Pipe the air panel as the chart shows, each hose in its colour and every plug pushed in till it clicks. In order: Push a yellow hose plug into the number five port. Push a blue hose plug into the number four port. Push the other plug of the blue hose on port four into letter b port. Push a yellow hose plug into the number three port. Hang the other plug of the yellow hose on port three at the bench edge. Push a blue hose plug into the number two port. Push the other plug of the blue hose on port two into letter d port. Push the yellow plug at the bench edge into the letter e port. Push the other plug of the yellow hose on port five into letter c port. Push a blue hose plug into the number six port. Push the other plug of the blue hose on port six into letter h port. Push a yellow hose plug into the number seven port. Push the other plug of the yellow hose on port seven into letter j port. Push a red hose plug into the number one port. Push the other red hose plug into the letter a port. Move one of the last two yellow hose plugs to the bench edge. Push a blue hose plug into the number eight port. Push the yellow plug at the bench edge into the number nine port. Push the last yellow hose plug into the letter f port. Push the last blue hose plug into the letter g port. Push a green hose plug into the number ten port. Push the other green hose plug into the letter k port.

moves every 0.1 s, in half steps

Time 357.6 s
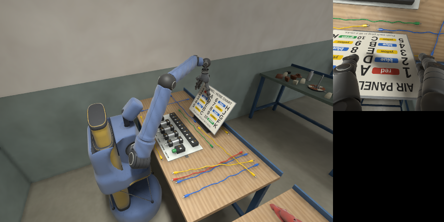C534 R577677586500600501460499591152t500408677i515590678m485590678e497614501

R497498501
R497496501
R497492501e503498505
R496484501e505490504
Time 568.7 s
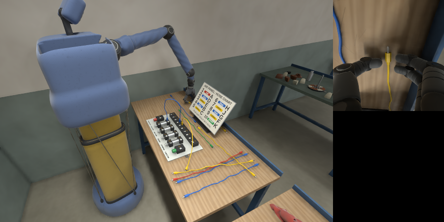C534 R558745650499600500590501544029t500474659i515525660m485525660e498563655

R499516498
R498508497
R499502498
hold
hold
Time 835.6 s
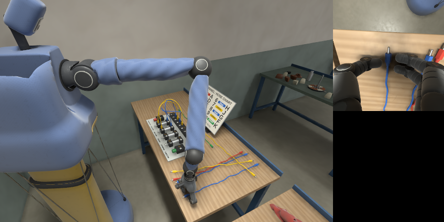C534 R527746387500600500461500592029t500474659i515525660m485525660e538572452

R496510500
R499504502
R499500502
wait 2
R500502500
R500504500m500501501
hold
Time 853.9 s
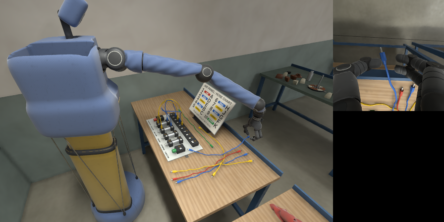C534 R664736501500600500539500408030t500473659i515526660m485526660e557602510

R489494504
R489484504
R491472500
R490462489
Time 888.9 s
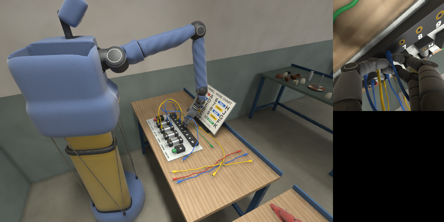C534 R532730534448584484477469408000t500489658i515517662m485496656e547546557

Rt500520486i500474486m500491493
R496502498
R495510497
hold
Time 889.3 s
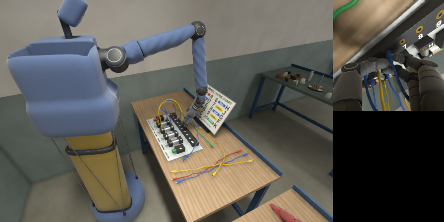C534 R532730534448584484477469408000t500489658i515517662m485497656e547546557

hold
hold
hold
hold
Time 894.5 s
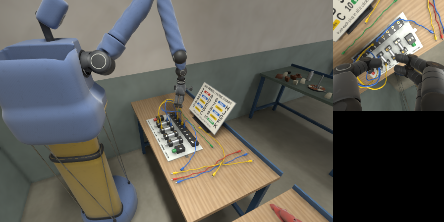C534 R523666515500600500469501405029t500473658i515525660m485525660e485482554

B463557500
B462559500
B462559500
B462558500
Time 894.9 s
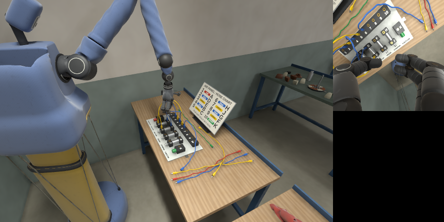C534 R501666498500600500469500405029t500473658i515525660m485525660e463483537

B464556500
B467551500
B471545500
B475538500
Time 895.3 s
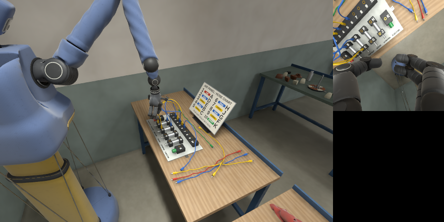C534 R480666482500600501469501405029t500473658i515525660m485525660e443483521

B481530500
B486521500
B492512500
hold
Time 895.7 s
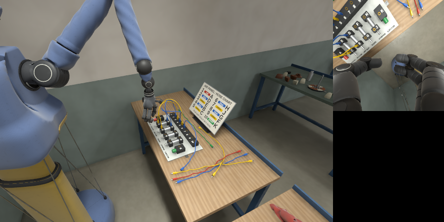C534 R471666474500600501469501405029t500473658i515525660m485525660e435483514

hold
hold
hold
hold
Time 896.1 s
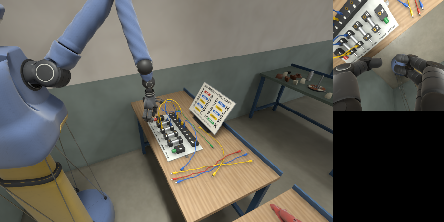C534 R472666475500600500469500405029t500473658i515525660m485525660e434483514

hold
hold
hold
hold
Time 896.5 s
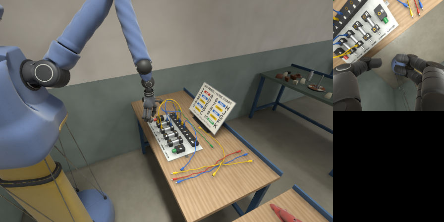C534 R472666475500600500469500405029t500473658i515525660m485525660e434483514

R511510492500504500500
R522522482500508500500
R538538471500520500500
R547548465501534498500
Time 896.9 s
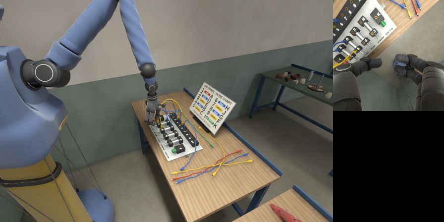C534 R478672471500600500459500409029t500473658i515525660m485525660e440487511

R558558461501552498500e578562461
R562564458501564498500e579568455
R562566458500572500500e577568450
R559564459501574498500e572566446
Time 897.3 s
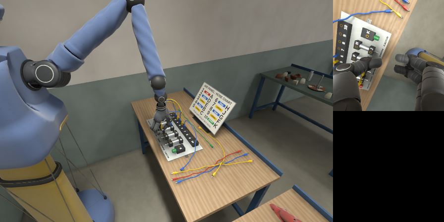C534 R491686463499600501422500437029t500473658i515525660m485525660e455499502

R559560459499578497500
R558560461499578497500
R558562461499580497500
R559562459499580497500
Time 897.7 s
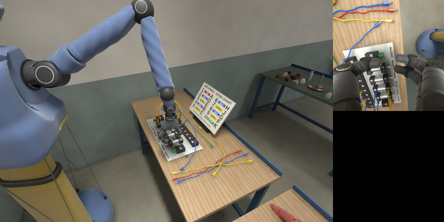C534 R504700455499600500401499489029t500473658i515525660m485525660e467511490

R558562461501578498500
R559564459499576497500
R561568460499572497500
R562568458499566497500
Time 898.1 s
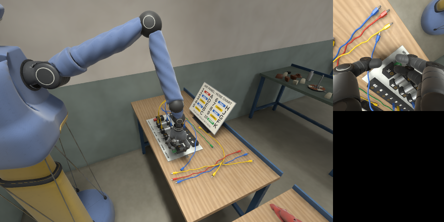C534 R517714447499600500409499542029t500473658i515525660m485525660e477525478

R555562462499554497500
R548554469499540497500
R533544476501524498500
R521532483501512498500
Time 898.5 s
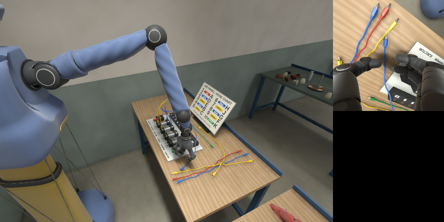C534 R526725441499600500423499564029t500473658i515525660m485525660e482539472

R511514492
R501502498499500497500
R498496499
hold
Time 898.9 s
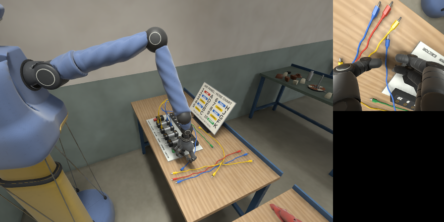C534 R527727441500600500423500564029t500473658i515525660m485525660e483541471

hold
hold
R500498500
R499498502
hold
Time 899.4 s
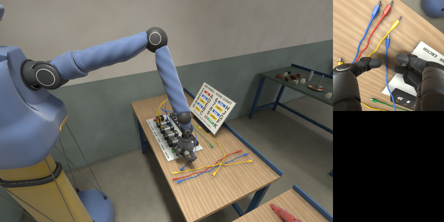C534 R527727441500600500423500564029t500473658i515525660m485525660e483541471

hold
R498496499
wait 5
R491510491
R484526483500502500500
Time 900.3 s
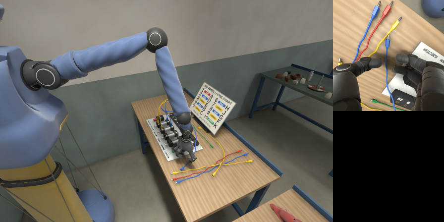C534 R526729440500600500423500564029t500473658i515525660m485525660e483542471

R477544478500504500500
R477554478500506500500
R483560481501508498500
R488560488501508498500
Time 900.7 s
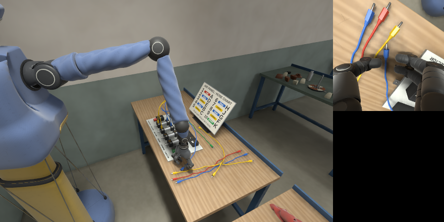C534 R523740436500600500427500568029t500473658i515525660m485525660e486552469

R492548494
R496532498
R497518501
R497510501
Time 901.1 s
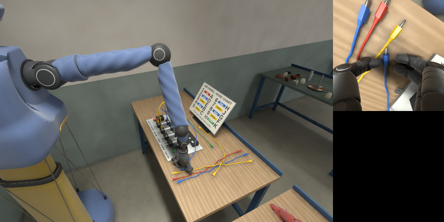C534 R523747436501600500427500569029t500473658i515525660m485525660e487559468

Rt500500501
hold
hold
Rt500505501i500495500m500495500
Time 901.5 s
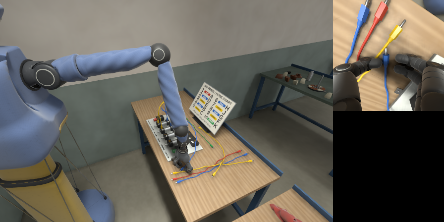C534 R523747436501600500427501569029t500474658i515525660m485525660e487559468

hold
R495502502t500499500i500495500m500495500
Rt500498500i500495500m500495500
Ri500495500m500495500
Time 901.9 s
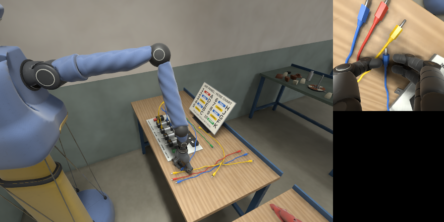C534 R523747436501600500427501569022t500473658i515518660m485518660e487559468

Ri500495500m500495500
Rt500500501i500495500m500495500
Ri500495500m500495500
Ri500495500m500495500
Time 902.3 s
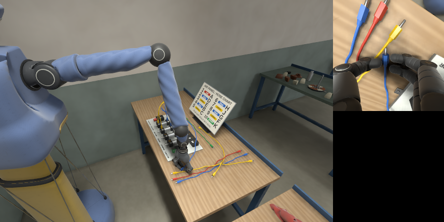C534 R523747436501600500427501569016t500473658i515512660m485512660e487559468

Ri500495500m500495500
Ri500495500m500495500
Ri500495500m500495500
Ri500501500m500495500
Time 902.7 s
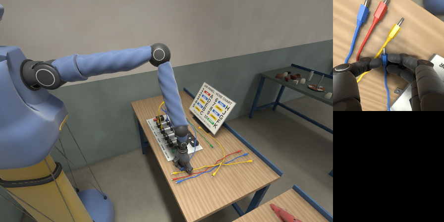C534 R522747436501600500427501569011t500473658i515507660m485506660e487559468

Rt500504500i500499500m500501500
Rt500508499i500497499m500499499
hold
Rt500507499m500497499
